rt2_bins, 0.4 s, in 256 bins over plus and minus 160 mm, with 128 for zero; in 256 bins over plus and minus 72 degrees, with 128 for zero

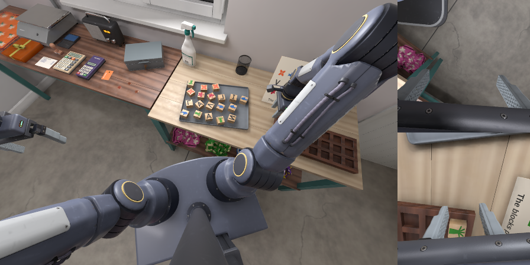R 322 -488 81, 0 0 -100, 92 -39 0, 49. L 289 412 295, 0 0 -100, 0 100 0, 110. Base. Head -14 66. Camera 29 -15 709, 39 -10 -91, -25 -97 0

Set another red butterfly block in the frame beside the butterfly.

0 179 196 127 128 127 148 141 128 128 128 128 128 128 0 128 128 128 128 128
